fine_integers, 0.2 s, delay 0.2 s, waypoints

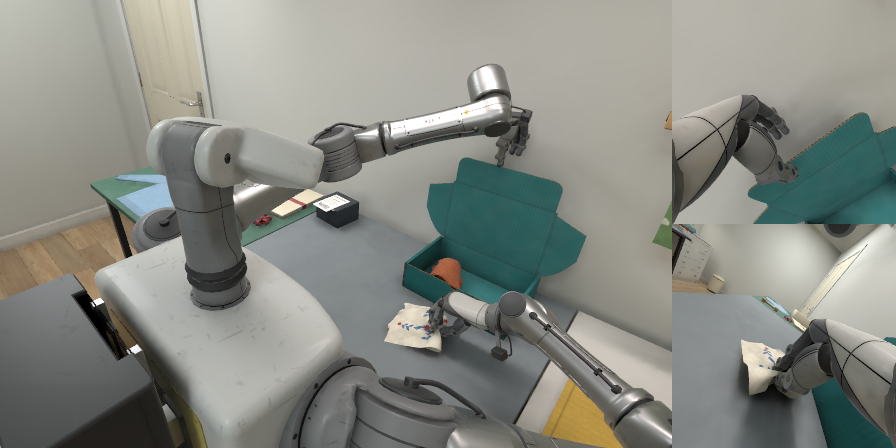R 547 -59 40, 0 45 -89, 0 89 45, 0, tips 16 38 135, 25 51 135, 9 53 136, -11 51 132. L 855 -30 384, 20 -2 -98, -98 7 -20, 52, tips 13 -17 134, 25 -84 135, 7 -85 135, -12 -85 131. Base. Camera -110 -341 724, 63 59 -51, 69 -73 1
54718,-5918,3988,19,-30532,-7302,0,1640,3812,13520,2543,5143,13483,892,5296,13625,-1142,5089,13157,85482,-3014,38368,-20370,21934,-2279,5156,1302,-1678,13411,2460,-8431,13519,664,-8477,13550,-1164,-8500,13099,0,0,0

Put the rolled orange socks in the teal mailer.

54756,-13179,2459,18,-30473,-7508,0,2107,7429,11852,1891,3302,12599,580,4148,13004,-1143,5156,13152,85487,-2971,38360,-20276,22050,-2222,5197,1315,-1656,13415,2468,-8445,13530,663,-8450,13542,-1164,-8439,13091,52,26,0
